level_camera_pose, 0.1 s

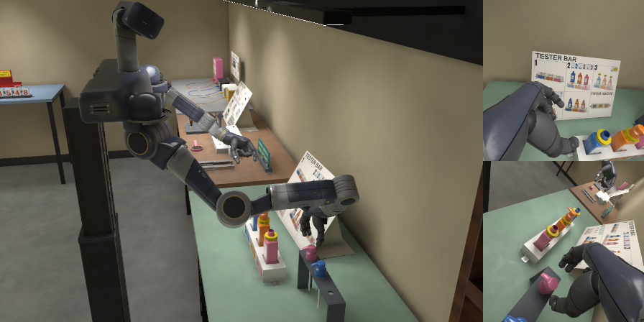R 212 722 1147, 0 100 0, -39 0 92, 50, tips 15 14 124, 24 79 125, 6 79 125, -10 40 66, -22 39 59. L 15 669 1650, 26 67 -70, -94 0 -35, 37, tips 15 -11 124, 15 -83 125, 6 -43 74, -10 -41 66, -22 -39 59. Base. Camera 1797, 0 38 93, 100 1 0
R553681537500600500461500592050t500500500i500500500m500500500r500500500l500500500 L504667663526567430406500465037t500500500i500500500m500500500r500500500l500500500 B500500500

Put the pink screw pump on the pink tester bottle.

R553686537500600500461500592049 L504667662i500499500m500500499
